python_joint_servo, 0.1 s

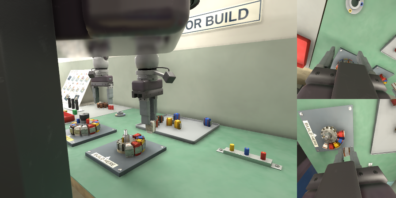R joints -12 31 50 112 3 -14 -48, 271 -145 105, 0 -1 -100, 85 -53 1, 23. L joints -10 66 20 53 0 41 -9, 562 106 110, -1 0 -100, -32 -95 0, 71. Torso joints 852. Base. Camera -258 -197 259, 98 10 -17, 9 -100 -2
right.servo_j([-0.217, 0.546, 0.877, 1.963, 0.047, -0.249, -0.837])
right.gripper.move(0.023)
left.servo_j([-0.166, 1.144, 0.353, 0.934, -0.006, 0.714, -0.154])
left.gripper.move(0.071)
torso.move(0.852)
base.move(0.000, 0.000, 0.000)

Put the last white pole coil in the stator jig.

right.servo_j([-0.446, 0.525, 0.931, 2.015, -0.023, -0.328, -0.723])
right.gripper.move(0.014)
left.servo_j([-0.166, 1.144, 0.354, 0.934, -0.005, 0.713, -0.155])
